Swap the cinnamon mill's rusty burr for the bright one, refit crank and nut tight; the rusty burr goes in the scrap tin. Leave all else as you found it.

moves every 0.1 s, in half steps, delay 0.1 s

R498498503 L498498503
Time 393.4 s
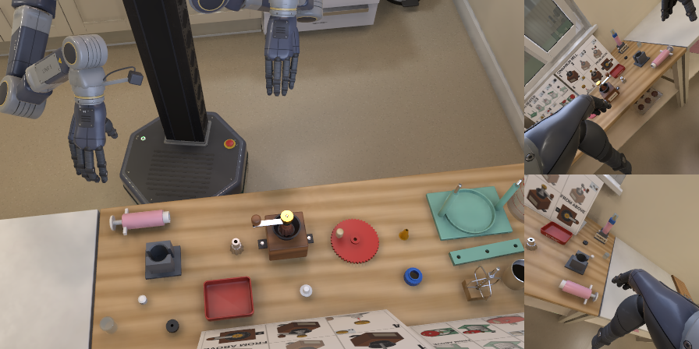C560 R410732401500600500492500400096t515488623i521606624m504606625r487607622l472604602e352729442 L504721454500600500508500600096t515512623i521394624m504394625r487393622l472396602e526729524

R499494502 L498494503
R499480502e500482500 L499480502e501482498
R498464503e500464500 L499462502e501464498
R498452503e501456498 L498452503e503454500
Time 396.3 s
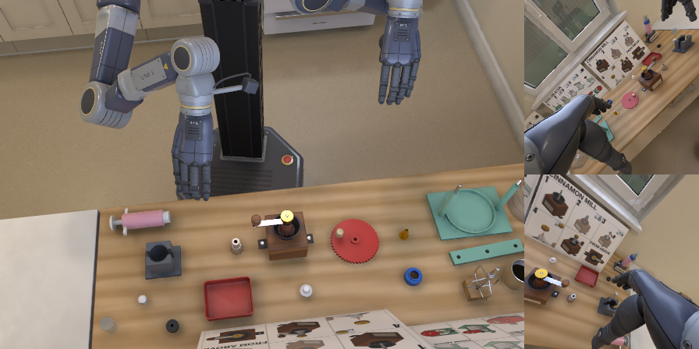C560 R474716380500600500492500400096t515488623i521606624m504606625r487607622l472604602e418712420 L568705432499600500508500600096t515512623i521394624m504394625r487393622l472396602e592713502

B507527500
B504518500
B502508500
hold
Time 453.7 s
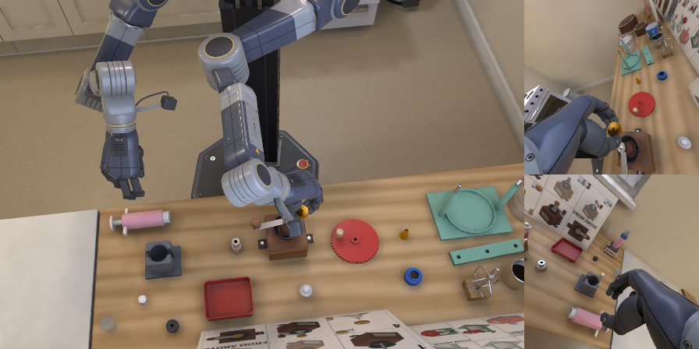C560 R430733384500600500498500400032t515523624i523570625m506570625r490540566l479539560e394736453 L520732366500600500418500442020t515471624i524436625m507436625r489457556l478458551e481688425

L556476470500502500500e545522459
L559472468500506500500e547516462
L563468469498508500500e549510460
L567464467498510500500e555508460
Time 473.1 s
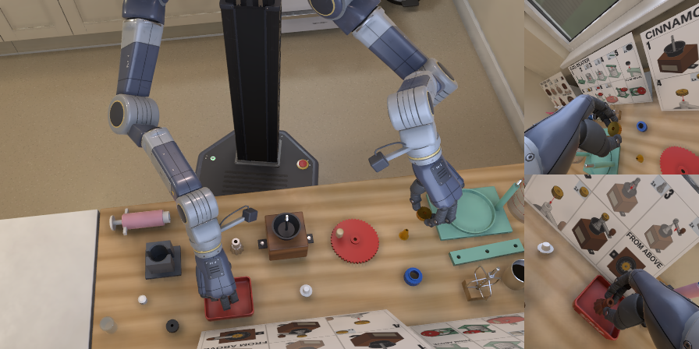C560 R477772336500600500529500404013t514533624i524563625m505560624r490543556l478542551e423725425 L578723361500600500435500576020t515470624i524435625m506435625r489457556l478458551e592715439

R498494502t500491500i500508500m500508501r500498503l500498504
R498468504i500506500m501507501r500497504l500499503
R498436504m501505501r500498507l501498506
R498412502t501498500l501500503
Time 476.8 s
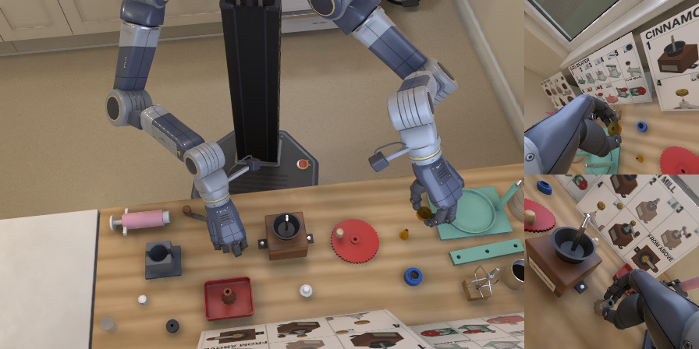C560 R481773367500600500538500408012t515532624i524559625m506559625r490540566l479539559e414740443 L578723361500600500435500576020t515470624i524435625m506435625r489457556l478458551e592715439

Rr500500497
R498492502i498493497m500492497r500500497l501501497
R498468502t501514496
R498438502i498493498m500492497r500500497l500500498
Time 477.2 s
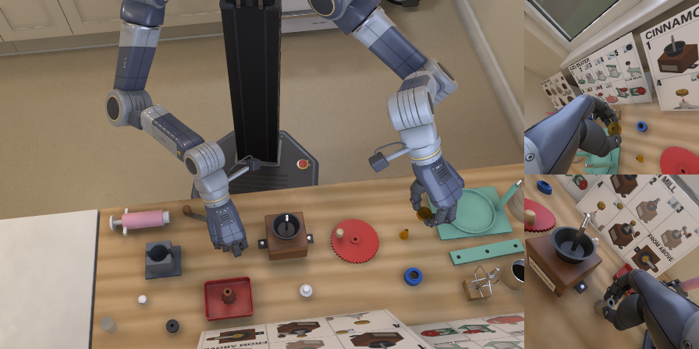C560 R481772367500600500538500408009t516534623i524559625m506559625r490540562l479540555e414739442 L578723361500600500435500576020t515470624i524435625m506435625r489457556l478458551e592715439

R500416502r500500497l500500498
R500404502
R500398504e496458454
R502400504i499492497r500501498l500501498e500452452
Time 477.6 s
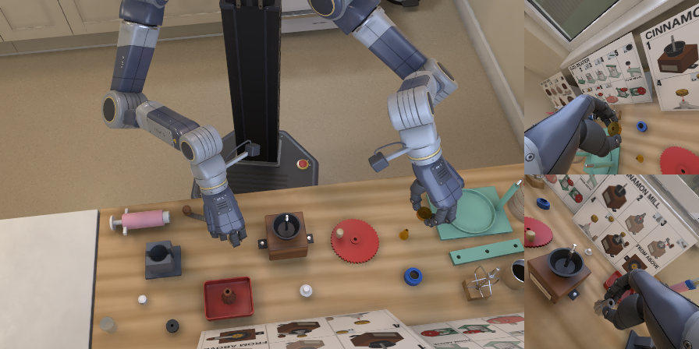C560 R481753367500600500538500408010t516534624i523559625m506558625r490540559l479540553e413732434 L578723361500600500435500576020t515470624i524435625m506435625r489457556l478458551e592715439

R518404505e514450449
R537414509e528450448
R563438511t500514495r499501499l500501499e544456455
R583464515e559464464
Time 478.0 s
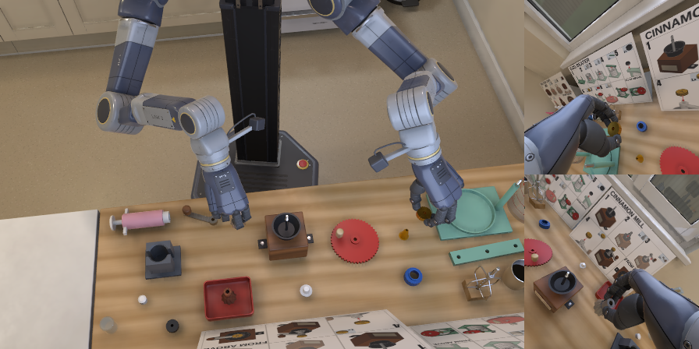C560 R489732368500600500538500408009t516534624i524558625m506558625r490541557l479541551e419722423 L578722361500600500435500576020t515470624i524435625m506435625r489457556l478458551e592715439

R593488517e564474475
R589504515i498493498r500502499e562482483
R565516511
R539522509
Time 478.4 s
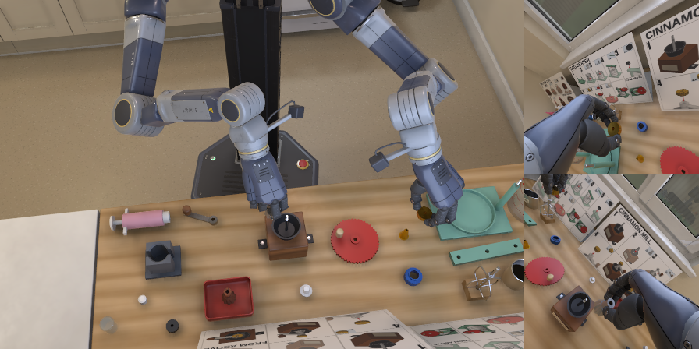C560 R507732371500600500538500408009t515534624i524559625m506558625r490542556l478542551e432717419 L578723361500600500435500576020t515470624i524435625m506435625r489457556l478458551e592715439

R516514505
hold
hold
hold
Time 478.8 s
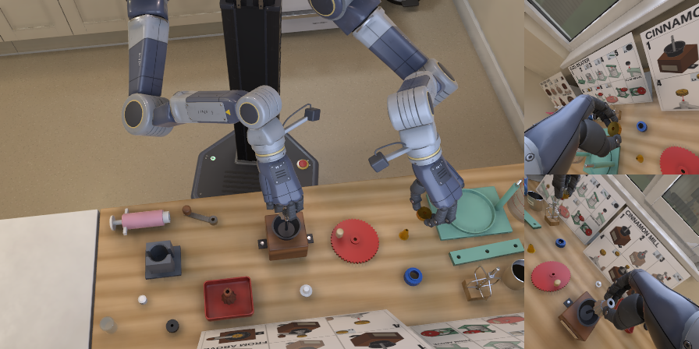C560 R511735371500600500538500408009t515534624i524559625m506558625r490543556l478542551e434718420 L578723361500600500435500576020t515470624i524435625m506435625r489457556l478458551e592715439

R500510502
R500520502
R498524504
R498524502
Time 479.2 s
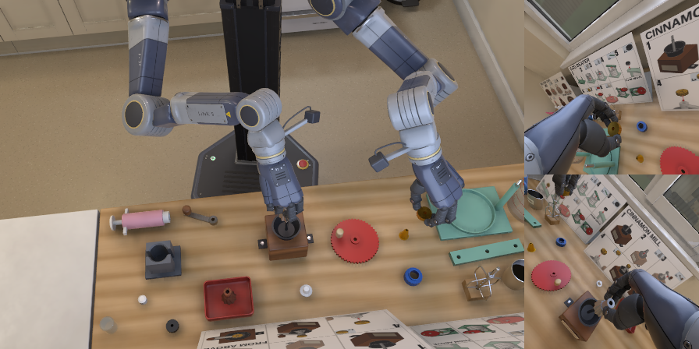C560 R511738371500600500538500408009t515534624i524559625m506558625r490543556l478542551e433720421 L578723361500600500435500576020t515470624i524435625m506435625r489457556l478458551e592715439

R498530504
R498536504
R498542504
R498546504
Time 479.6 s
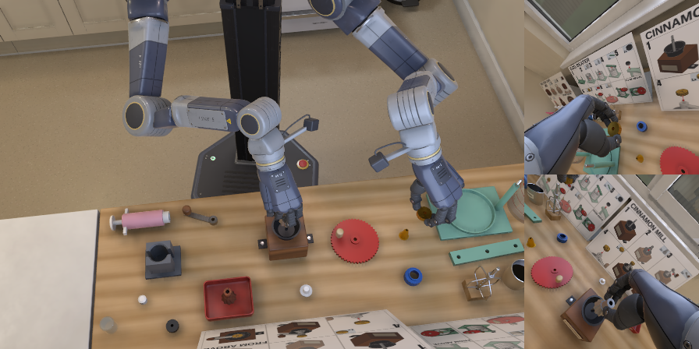C560 R511746371500600500538500408009t515534624i524559625m506558625r490543556l478542551e432724424 L578723361500600500435500576020t515470624i524435625m506435625r489457556l478458551e592715439

R498544504
R500538504e493512510
R498522504
R498506504
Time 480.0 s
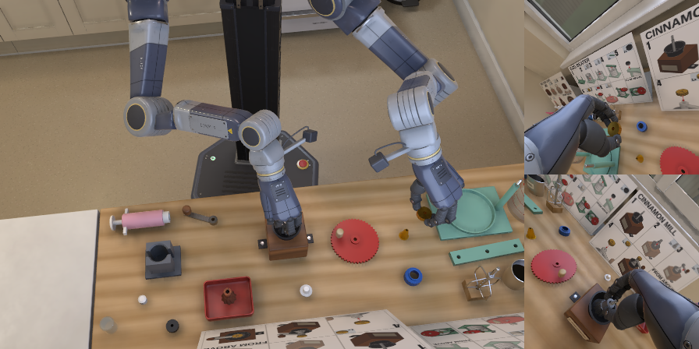C560 R511755372500600500538500408009t515534624i524559625m506559625r490543556l478542551e431727426 L578723361500600500435500576020t515470624i524435625m506435625r489457556l478458551e592715439

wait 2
R498500502t500507498i499496499m500496498
Rt500499500i500500501m500499500
Rt500499500i500502500m500502500
Rt500498500i500503500m500503500
Rt500497500i500504499m500504500
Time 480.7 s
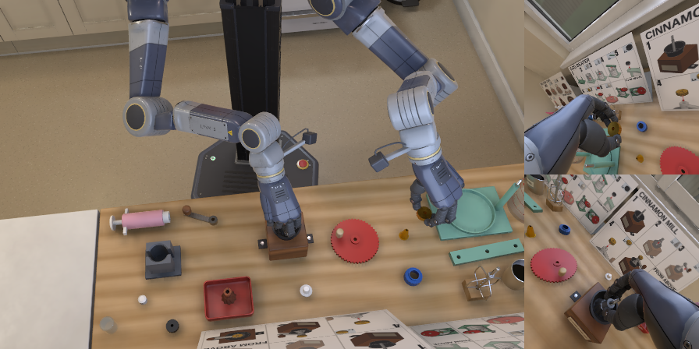C560 R511755372500600500538500408014t515532624i524561626m506561625r490543556l478542551e431727426 L578723361500600500435500576020t515470624i524435625m506435625r489457556l478458551e592715439

R498494502t500492500i500508500m500509500r500499502l500499501
R498474502i500508500m500509500r500496503l500498505
R498450502r500499505l500499504
R498440502t500497500r500499504l501498504
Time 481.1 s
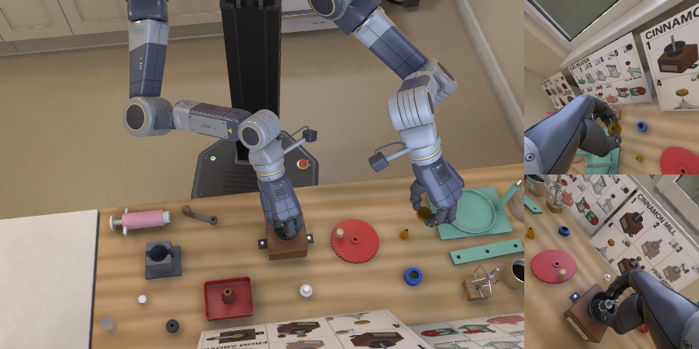C560 R511750372500600500538500408030t515525624i524569626m506570625r490540559l478540554e432725425 L578723361500600500435500576020t515470624i524435625m506435625r489457556l478458551e592715439

R498440504r500501505l501499504
R487442507l501499504
R471450510500504500500r500501503
R444466518500518500500r500500502e472498500
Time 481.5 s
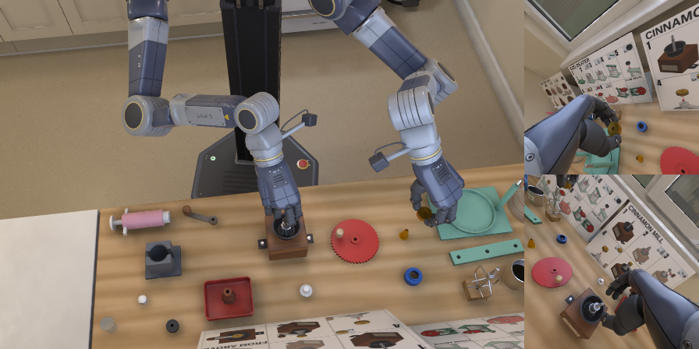C560 R508738373500600500537500407032t515523624i524570626m506571625r490541564l479539559e431722422 L578723361500600500435500576020t515470624i524435625m506435625r489457556l478458551e592715439

R422482524500530500500e461512511
R408494527500534500500r500499501e458524521
R403500529500534500500r500499501e456528527
R403502531502534500500e457528531
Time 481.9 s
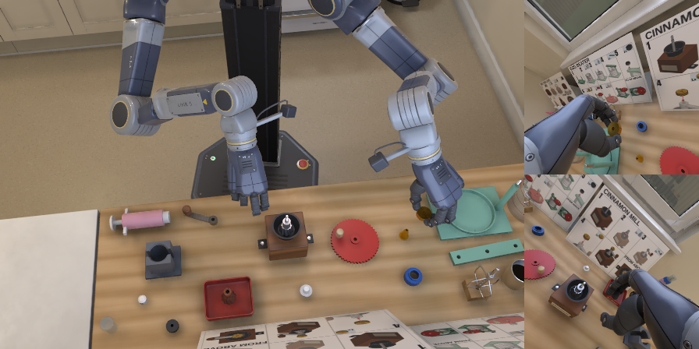C560 R489736378501600499514499401032t515523624i524570626m506571625r490540566l479539559e422726426 L578723361500600500435500576020t515470624i524435625m506435625r489457556l478458551e592715439

R403506531502536500500e459528535
R410526527500534500500
R422548524500530502500
R444570518502520502500
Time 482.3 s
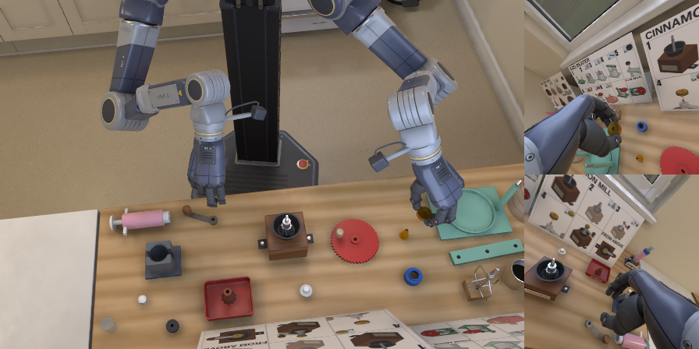C560 R470741383501600499488499401032t515523624i524570626m506571625r490540566l479539559e413735437 L578723361500600500435500576020t515470624i524435625m506435625r489457556l478458551e592715439

R469588512
R487596507e487540567
R496592504
R498574502
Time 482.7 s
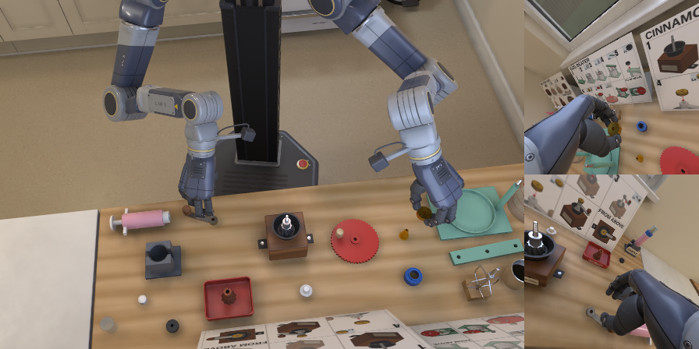C560 R466761385500600500485500401032t515523624i524570626m506571625r490540566l479539559e411744452 L578723361500600500435500576020t515470624i524435625m506435625r489457556l478458551e592715439

R500554502
R500528502
hold
hold
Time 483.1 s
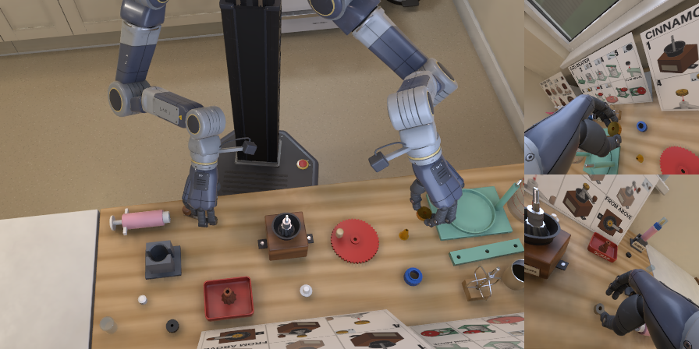C560 R466769385500600500485500401032t515523624i524570626m506571625r490540566l479539559e411746457 L578723361500600500435500576020t515470624i524435625m506435625r489457556l478458551e592715439

hold
R496522504
R496544504
R498548504e500508524
R498538502
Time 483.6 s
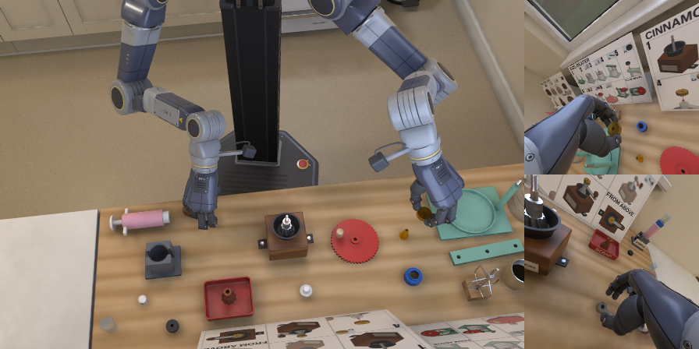C560 R466775385500600500485500401032t515523624i524570626m506571625r490540566l479539559e412748461 L578723361500600500435500576020t515470624i524435625m506435625r489457556l478458551e592715439

R498522502
hold
hold
hold
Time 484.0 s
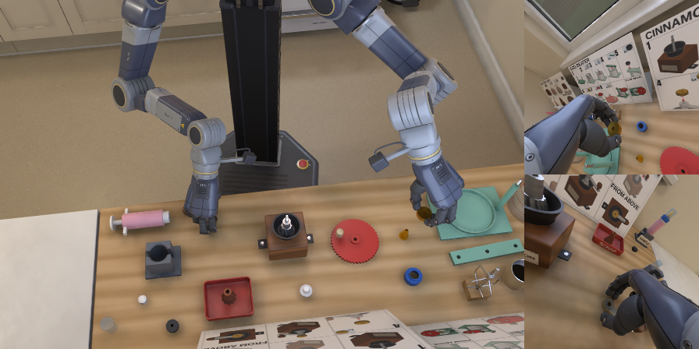C560 R465779385500600500485500401032t515523624i524570626m506571625r490540566l479539559e412748463 L578723361500600500435500576020t515470624i524435625m506435625r489457556l478458551e592715439

Rt500507501i500491500m500491500
Rt500511501i500487500m500488500
Rt500511500i500491500m500488500
Rt500505500i500494500m500494500
Rt500505498i499496498m500499498
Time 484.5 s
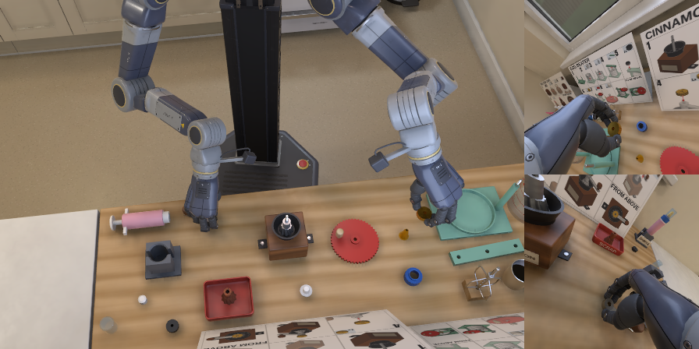C560 R465779385500600500485500401016t515530625i524561626m506561626r490540566l479539559e412748463 L578723361500600500435500576020t515470624i524435625m506435625r489457556l478458551e592715439

Rt501512496i499493497m500496497r500500498l500501499
Rt502519493i498491496m500493496r500500497l501500497
Rt502519494r500500497l501500497
R500494502i498490497m500492497r500500497l501500497
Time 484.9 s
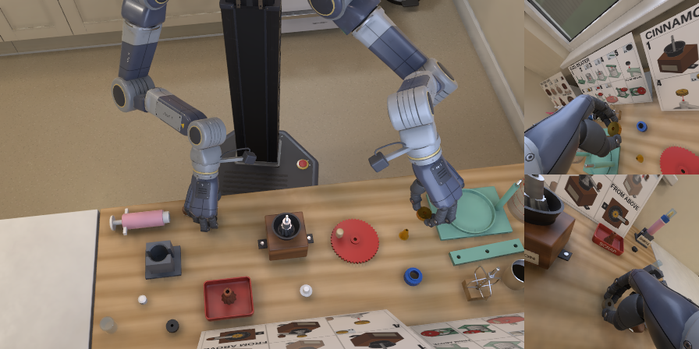C560 R465779385500600500485500401014t515532624i524560625m506561625r490540564l479539557e412748463 L578723361500600500435500576020t515470624i524435625m506435625r489457556l478458551e592715439

R500466502r500500497
R498432502r500500497l500500498
R498408502
R500396502r500500497l500500498e491468433
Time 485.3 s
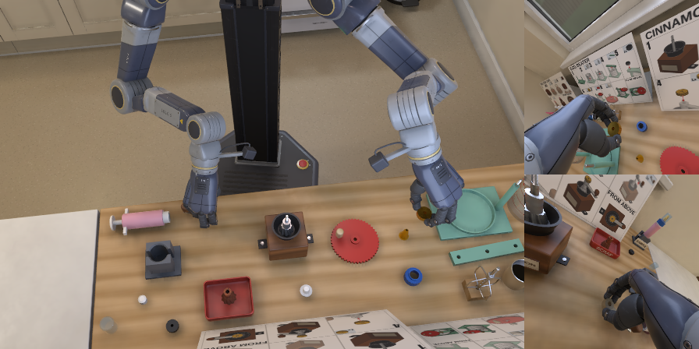C560 R465769385500600500485500401014t515532624i524560626m507561625r491540560l479539554e411746456 L578723361500600500435500576020t515470624i524435625m506435625r489457556l478458551e592715439

R500392502e494460423
R504394500e504454420
R527402494500494500500t503517494r499501499l500501499e519448417
R551416486500486500500e532444418
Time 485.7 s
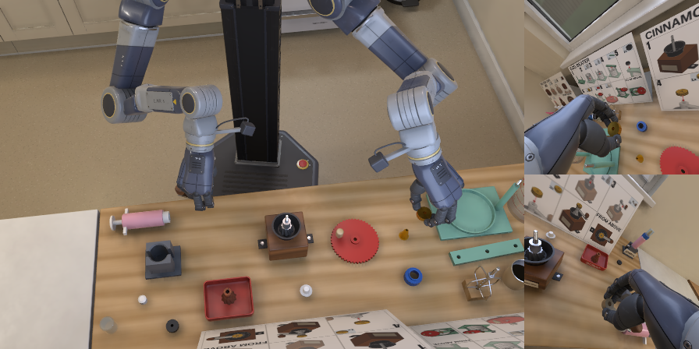C560 R467746385500600500486500401014t515532624i524560626m507561625r491540558l479539553e412736439 L578723361500600500435500576020t515470624i524435625m506435625r489457556l478458551e592715439

R576444478500476500500e539450433
R592472473500468500500r500501499l500501499e544458447 Lt502490497i498507498m501505498
R599488472500466500500e545466459
R601498472500466500500e549468466
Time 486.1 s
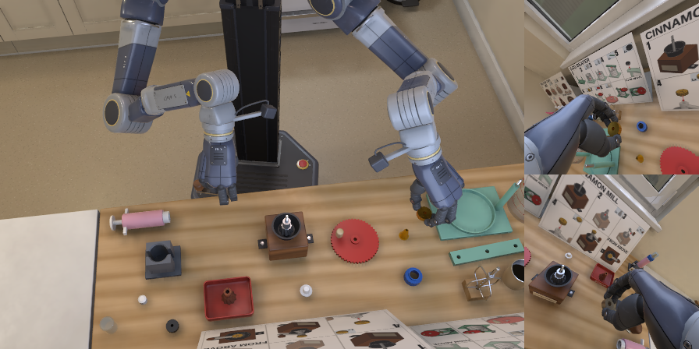C560 R485736379500600500506500400013t516532624i524560626m507560625r490541557l478541552e422726426 L578723361500600500435500576021t515471624i523435625m506435625r489457556l478458551e592715439

R599504472498464498500m499492496r500502499l500501499e546472474
R595510471498462498500e542476479
R570520477498476498500
R543528487498492498500
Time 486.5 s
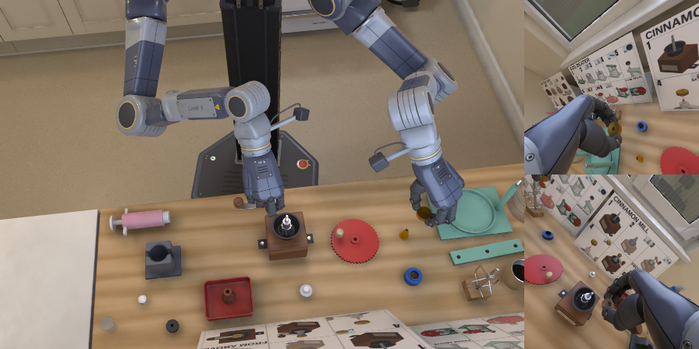C560 R507737373500600501532501405013t516532624i524560626m506560625r490543556l478542551e432720421 L578723361500600500435500576021t516471624i523435625m507435625r489457556l478458551e592715439

R516520495
R502508500
hold
hold
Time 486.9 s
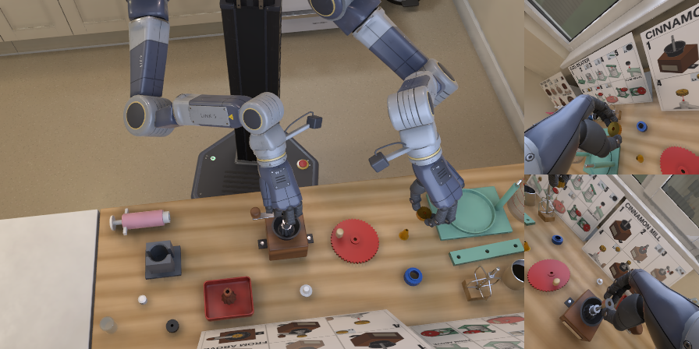C560 R511740371500600500533500406013t516532624i524560626m506560625r490543556l478542550e434721421 L578723361500600500435500576021t516471624i523435625m507435625r489457556l478458551e592715438

Lt500489497i499506498m500504499
R498498502
R498502502
R496510504
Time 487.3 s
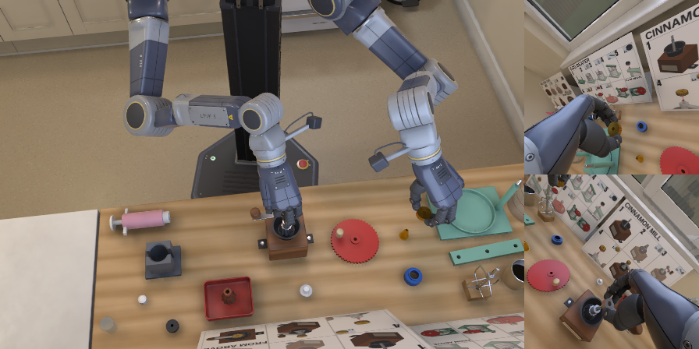C560 R511741371501600500533500406013t516532624i524560626m506560625r490543556l478542550e434721421 L578723361500600500435500576021t515471624i523435625m507435625r489457556l478458551e592715439

R496516504
R496518502t501517495
R498520502
R500522504
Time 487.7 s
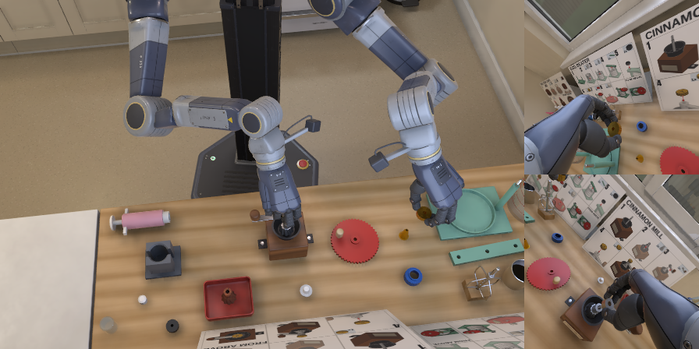C560 R510745371501600500533500406013t516532624i524560626m506560625r490543556l478542550e433724423 L578723361500600500435500576021t515471624i523435625m507435625r489457556l478458551e592715439

R500524504
R500526504
R500520502
R500510502
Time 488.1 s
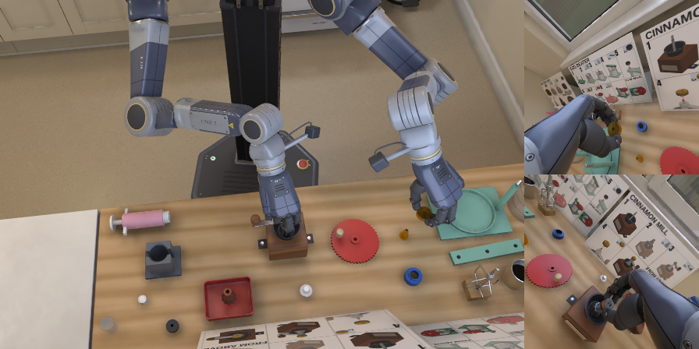C560 R511750371500600500533500406013t515532624i524560626m506560625r490543556l478542550e432726425 L578723361500600500435500576021t515471624i523435625m507435625r489457556l478458551e592715439

hold
hold
hold
hold
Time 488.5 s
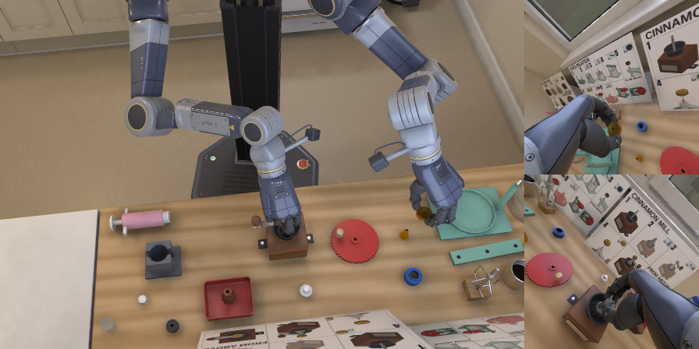C560 R511751371501600500533500406013t515532624i524560626m506560625r490543556l478542550e433726425 L578723361500600500435500576021t515471624i523435625m507435625r489457556l478458551e592715439

Rt501509498i499495499m500496499
Rt500501500i500499500m500500501
Rt500499500i500501500m500502500
R498500504t500498500i500503500m500503500
